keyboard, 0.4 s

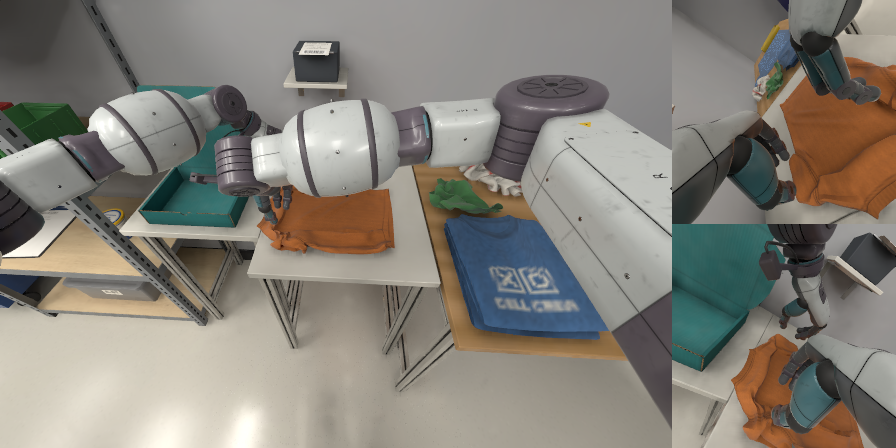R -158 469 470, 0 100 1, 19 -1 98, 35, tips 21 30 153, 30 86 154, 6 86 154. L -153 468 669, -1 93 37, -100 -1 0, 35, tips 21 -30 153, 30 -86 155, 5 -86 155. Base. Head 0 48. Camera 586, 0 74 67, 100 0 0

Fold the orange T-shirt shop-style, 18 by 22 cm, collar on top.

R> d1 r5 s1 q1 z9 thumb 0 -2 0 index 0 2 0 middle 0 2 0 L> d1 r5 q1 z9 thumb 0 2 0 index 0 -2 0 middle 0 -2 0
